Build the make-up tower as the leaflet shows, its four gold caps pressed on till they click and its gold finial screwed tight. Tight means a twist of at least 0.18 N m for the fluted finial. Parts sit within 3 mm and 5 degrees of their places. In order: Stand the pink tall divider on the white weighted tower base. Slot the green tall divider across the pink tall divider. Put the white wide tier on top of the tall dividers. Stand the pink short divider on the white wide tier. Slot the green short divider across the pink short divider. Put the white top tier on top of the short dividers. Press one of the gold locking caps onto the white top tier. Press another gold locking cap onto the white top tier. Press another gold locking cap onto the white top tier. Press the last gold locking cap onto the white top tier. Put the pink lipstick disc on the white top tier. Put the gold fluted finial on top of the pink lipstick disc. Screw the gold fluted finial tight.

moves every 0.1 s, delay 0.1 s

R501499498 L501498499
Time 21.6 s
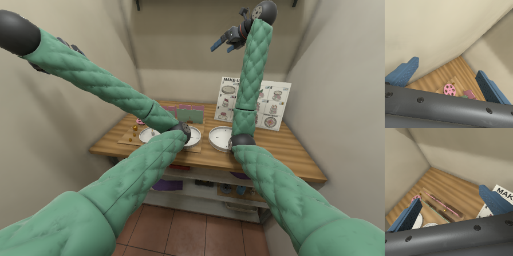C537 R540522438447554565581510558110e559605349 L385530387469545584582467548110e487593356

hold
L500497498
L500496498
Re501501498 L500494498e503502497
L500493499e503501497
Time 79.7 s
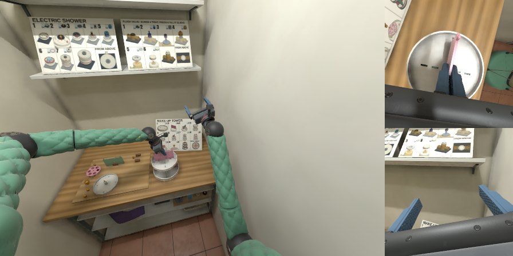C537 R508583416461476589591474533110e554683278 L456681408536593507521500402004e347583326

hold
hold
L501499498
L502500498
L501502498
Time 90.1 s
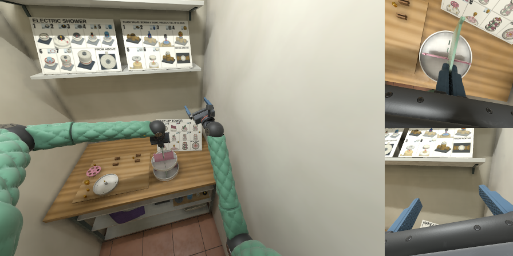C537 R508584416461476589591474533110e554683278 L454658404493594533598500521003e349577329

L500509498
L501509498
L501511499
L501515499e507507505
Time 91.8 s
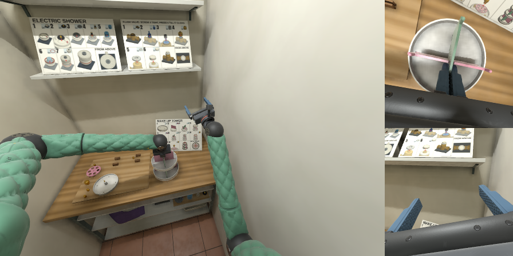C537 R508583416461476589591473533110e554683278 L454681403493594533598500522003e352587329

L501502499
L501502499
L501501499
L501500499
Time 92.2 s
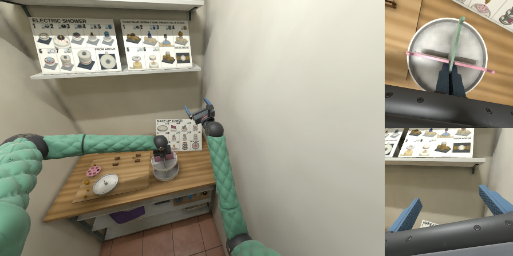C537 R508583416461476589591474533110e554683278 L454683403492594534598500522003e352588330

L501499499500500500500
hold
hold
L501499498500500500521
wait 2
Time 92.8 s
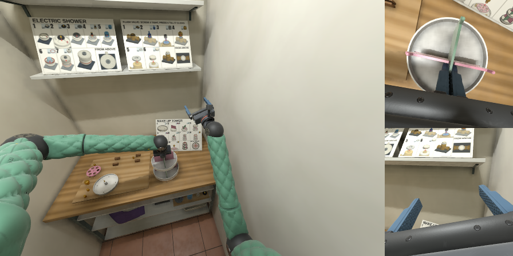C537 R508583416461476589591474533110e554683278 L454683403492594533598500522003e352589330

hold
hold
L501498499
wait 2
L501485499e501493503
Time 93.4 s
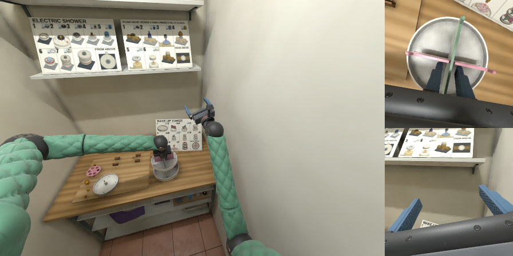C537 R508583416461476589591473533110e554683278 L454683403492594533598500522024e352589330

L500471499500500500510e498486502
L493461497500498500500e492482497
L484461493500496500523
L469475490500494500500
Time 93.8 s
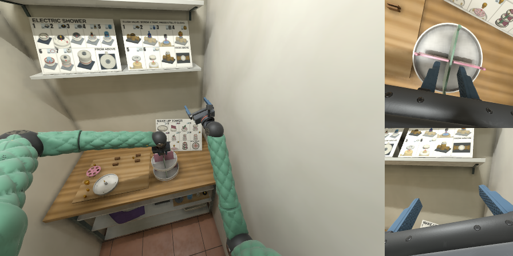C537 R508583416461476589591474533110e553683278 L451671403492594533597500524044e347581327

L455492487500491500500
L449504485499489500500e476497472
L448507486499489500500e478498472
L452512486499490500500e481500474
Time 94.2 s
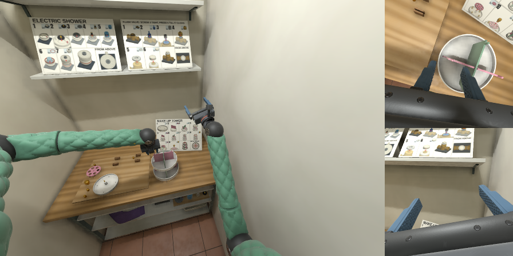C537 R508583416461476589591473533110e554683278 L434668399488594532594500535048e338579317

L454517486499490500500e483502475
L455519486500490500500e485502476
L454520486500490501500e486501477
L454520486500490500500
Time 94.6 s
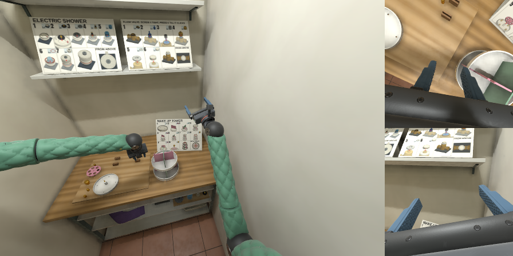C537 R508583416461476589591474533110e554683278 L411677393483594529586500551048e328579301

L455520486500491500500
L454520486500491500500
L454520487500490500500
L454520487500490500500
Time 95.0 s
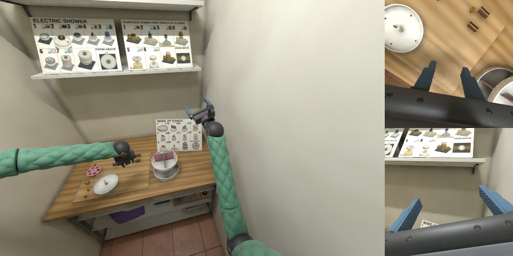C537 R508584417461476589591473533110e555683279 L393685389480595526579500561048e323579293

L454520486499490500500e494498487
L454520486499490500500
L454520487500490500500
L455520485500491500500
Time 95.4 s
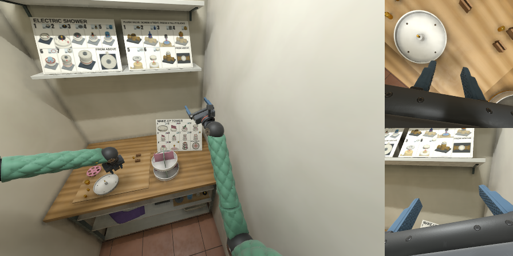C537 R509584417461476589591473533110e555683279 L373695384477595522569500572048e319578285

L456519486500491500500
L463515488500492500500
L473511491500494500500
L485506495
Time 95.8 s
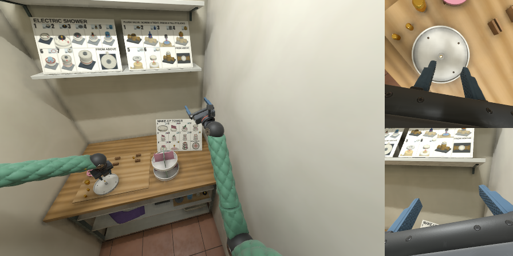C537 R509583417461476589591473533110e555683279 L354704379475595518559500581048e317578278

L495500498
hold
hold
L500508499500499500490
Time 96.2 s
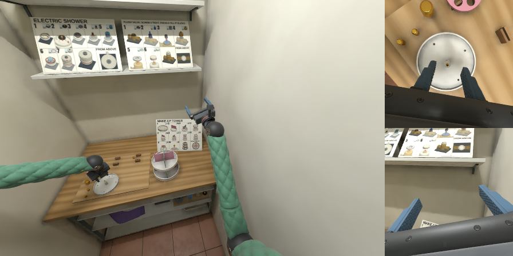C537 R509584417461476589591474533110e555683279 L350705378474595518557500582048e316578277

L498518499500499500486
L498522500e508511518
L499522500
L501521500
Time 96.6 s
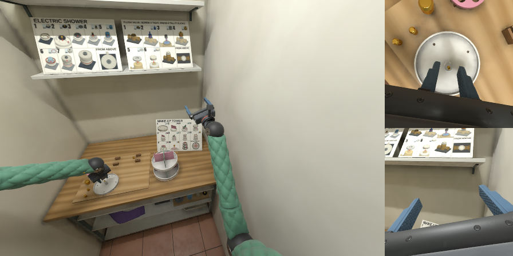C537 R509583417461476589591473533110e555683279 L349712378474595517556500583034e318580280

L501520498
L501515498
L500511498
L501505498
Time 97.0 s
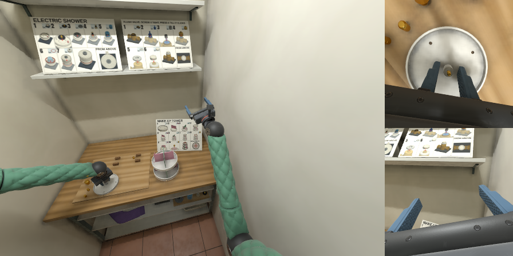C537 R509583417461476589591474533110e555683279 L349721378474595517556500583034e320584284

hold
L501498499
L501498499500500500466
hold
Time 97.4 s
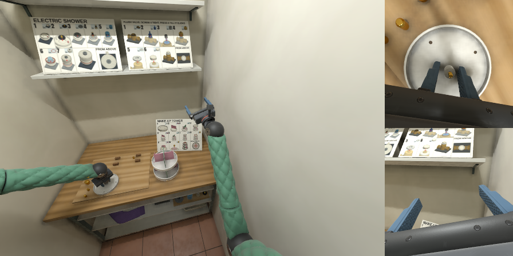C537 R509583417461476589591473533110e555683279 L349723378474595517556500583034e320585284

L501498499
hold
hold
hold
L501484499
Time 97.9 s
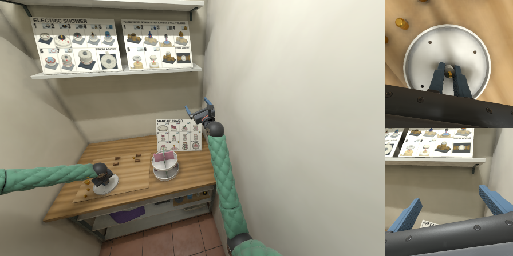C537 R509583417461476589591473533110e555683279 L349723378474595517556500583017e320585284

L502470499
L510458499
L520453498e496486495
L533457497e499491501
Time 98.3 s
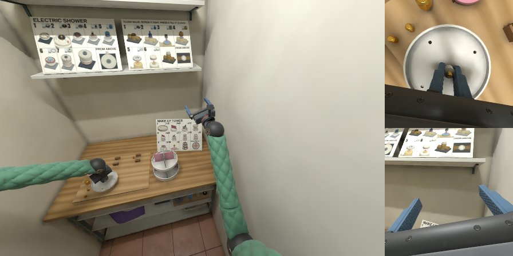C537 R509583417461476589591473533110e555683279 L352711378474595517556500583017e318581280

L543465497e503497509
L548471497e505500514
L547472498500499500500
L547471498
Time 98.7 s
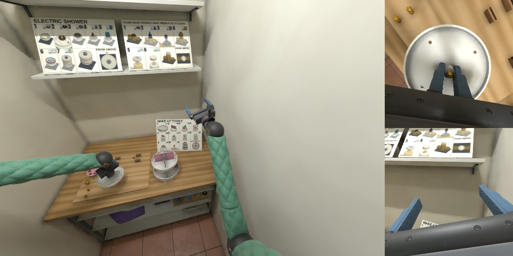C537 R509584417461476589591474533110e555683279 L369696377474595517556500583017e318577281

L547470497
L547470497
L547471496
L549471497e512501527
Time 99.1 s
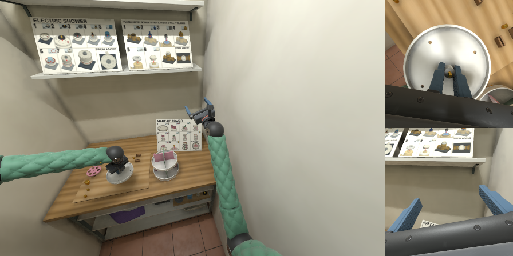C537 R509584417461476589591473533110e555683279 L389684376474595517555500583017e320578286

L549471497
L548470498
L547471497
L549471496500499500500
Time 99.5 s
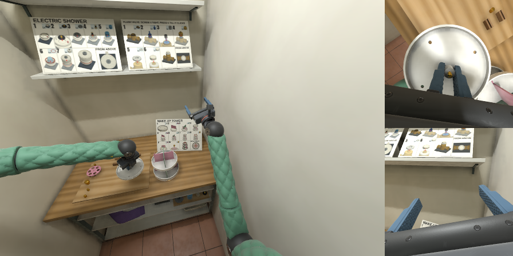C537 R509583417461476589591474533110e555683279 L409672374474595517555500583017e324578296

L546472497500499500500e519501532
L540475497e518499529
L531480498e515500523
L518489497
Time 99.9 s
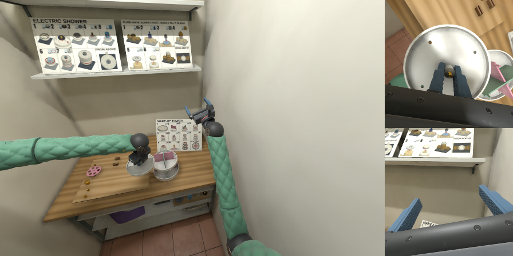C537 R508584416461476589591474533110e554683278 L427662373474595517555500584017e331579308

hold
hold
hold
hold
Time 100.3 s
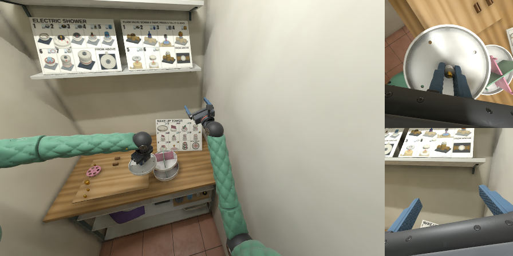C537 R508583416461476589591473533110e554683278 L430660373474595517555500584017e333579311

hold
L508499509
L514501519
L519503527
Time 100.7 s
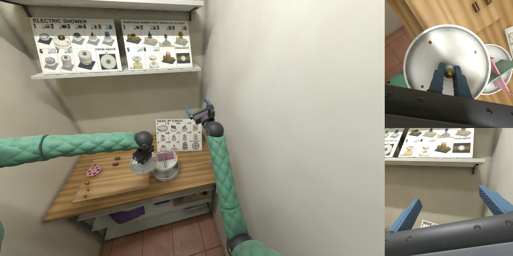C537 R508583417461476589591473533110e554683279 L432660376474595517555500584017e335579313

L522504533
L524504535e527505531
L524503534e528504530
L524502535e528506528
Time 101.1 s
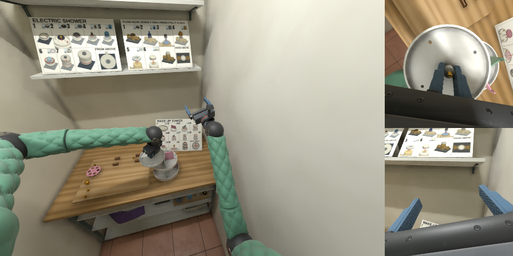C537 R508584416461476589591474533110e554683278 L441663390474595516554500584017e344582323

L523504534e530508527
L522506532e529508525
L518507525
L511508514
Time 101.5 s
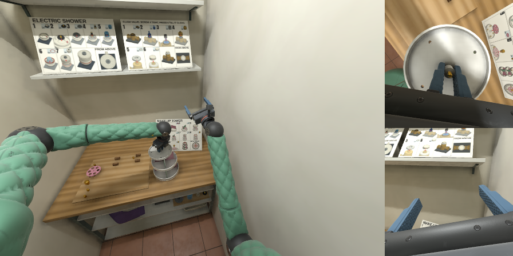C537 R508583416461476589591474533110e553683278 L451666406474595516554500584017e358584336

L505507504
L501503498
hold
hold
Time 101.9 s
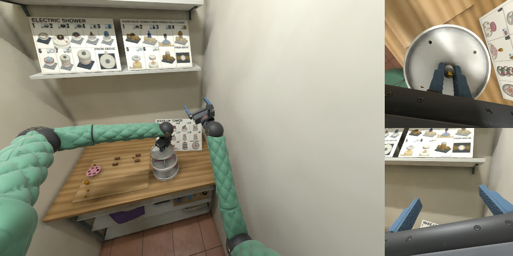C537 R508583416461476589591473533110e553683278 L452669407474595517554500584017e360586336

hold
L502500500499500500500
L502501500
L501502499
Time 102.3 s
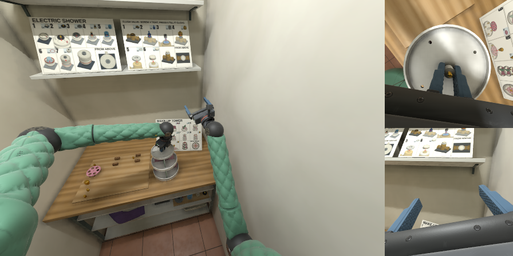C537 R508583416461476589591474533110e553683278 L452669407474595516555501584017e360586337

L500503499
L500505498
L501507498
L502506499
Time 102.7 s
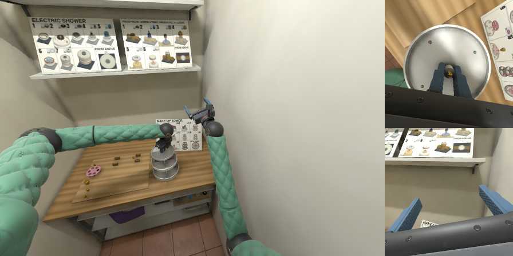C537 R508583416461476589591473533110e553683278 L452672407474595516555501584017e360587337

L501503499
hold
hold
hold
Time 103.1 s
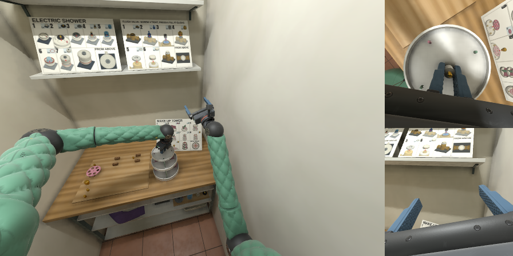C537 R508583416461476589591474533110e553683278 L452674407474595516555500584017e361588337

L501499499500500500519
hold
hold
hold
hold
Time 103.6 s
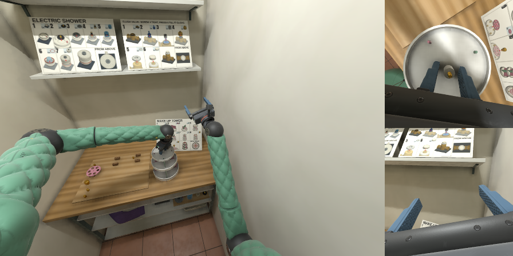C537 R508583416461476589591474533110e553683278 L452674407474595516555500584036e361588337

L501498498
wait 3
Le505495505
Le505484508
Le508479511
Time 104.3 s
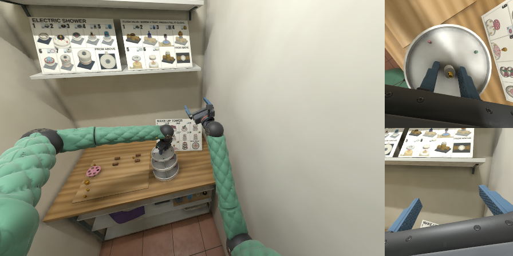C537 R508583416461476589591473533110e554683278 L452674407474595516555500584036e361585338

Le507479510
Le509478511
Le510478511
Le511477511
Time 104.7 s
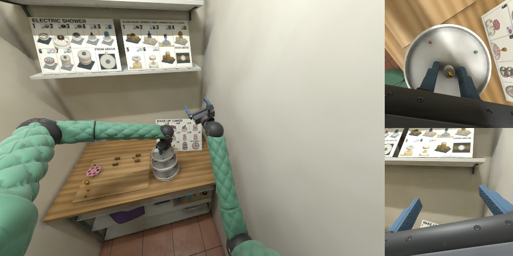C537 R508583416461476589591474533110e553683278 L452674407474595516555500584036e362577341

Le512477511
Le513478511
Le510484508
hold
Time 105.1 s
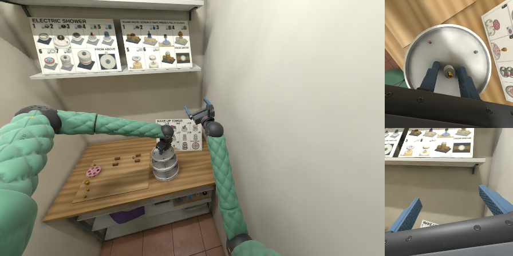C537 R508584416461476589591473533110e553683278 L452674407474595517555500584036e366566344

hold
hold
hold
hold
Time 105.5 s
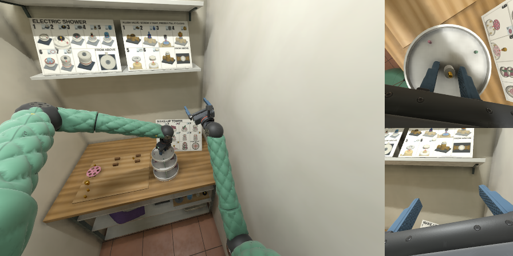C537 R508584416461476589591473533110e553683277 L452675407475595516555500584036e366565345

L502485499
L501471498
Re501499505 L495462496500499500500e493484495
L487463492500497500500e488483491
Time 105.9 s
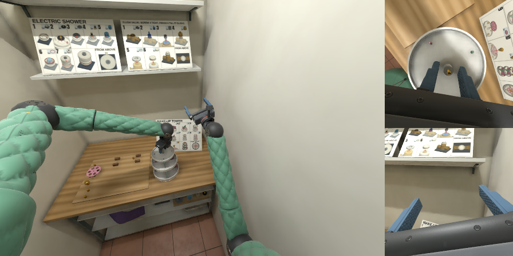C537 R508584416461476589591474533110e554683277 L452669407474595516555500584036e365562343

L472478487500494500500e480494484
Re499499506 L460498481499491500500e474503479
L454511480499490500500e473507477
L455513481500490500500
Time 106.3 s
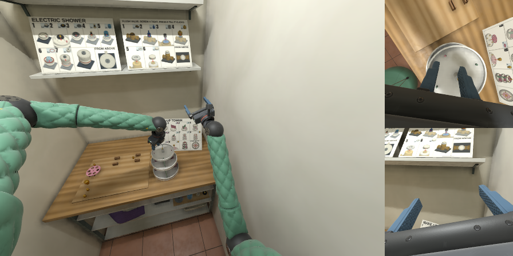C537 R508583416461476589591473533110e553682278 L438660401473595513546500589036e351557333

L456518479500490501500
L456518478500490501500
Re500499505 L457517479500490500500e479509476
L456518479500490500500e480507476
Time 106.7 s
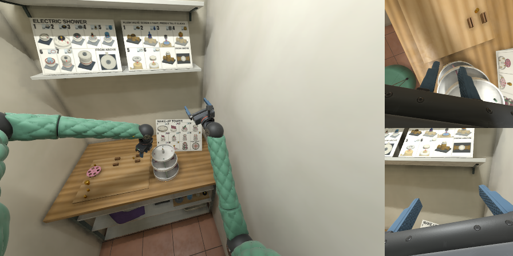C537 R508584416461476589591473533110e554683278 L421668395471595510534500594036e343561324

L457517480500490501500
L456518480500490501500
L457518480500490500500
L456519479500490500500e485506477
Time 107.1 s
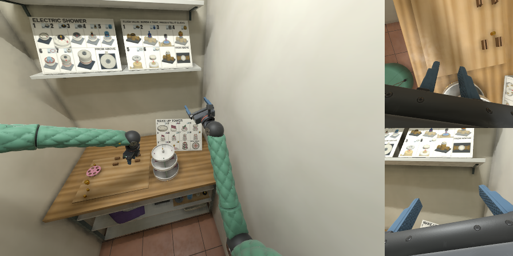C537 R508583416461476589591473533110e554683278 L402675387470595505519501598036e333563311

L456519479500490500500
L457518480501491501500
L456518479500490501500
L458518480500490500500e490505480
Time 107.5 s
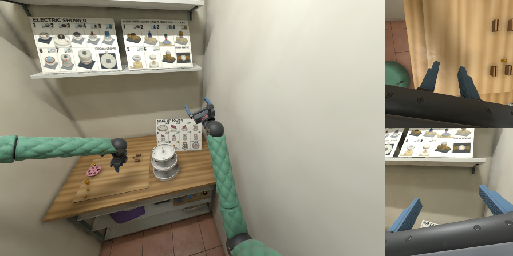C537 R508583416461476589591473533110e554682279 L382684379470595501504500600036e325565299

L456518480500490500500e491503481
L456518479500490501500e492504482
L457518480500490501500e492510480
L457518480500491500500e493510481
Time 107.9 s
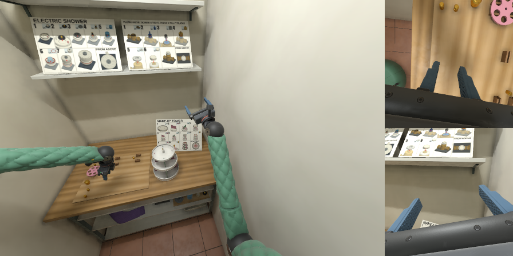C537 R509584417461476589591473533110e555683279 L363694371470595496489500599036e320568288

L458518480500491500500
L457517480501490501500
L458517480501490500500
L458517480500491500500
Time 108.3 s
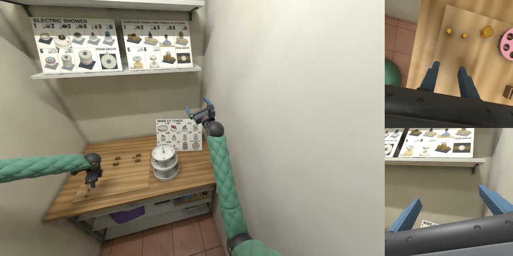C537 R509583417461476589591473533110e555683279 L344702363470595492475500597036e316570278

L465515483500492500500
L473511487500494501500
L485505492
L497499497500499500500
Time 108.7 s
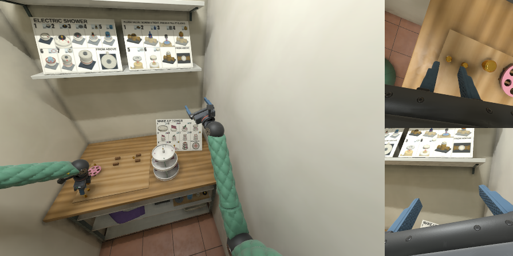C537 R509583417461476589591473533110e555683279 L328710357471595488463500593036e315571273

hold
hold
L500508499500500501495
L499519498501500501491
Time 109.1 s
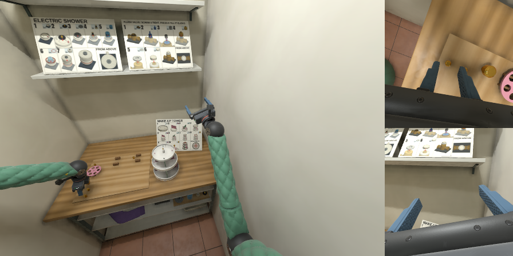C537 R509583417461476589591474533110e555683279 L327710356472595488462500593036e314571273

L499525498e509509525
L498526498e510512526
L500520500
L500513498
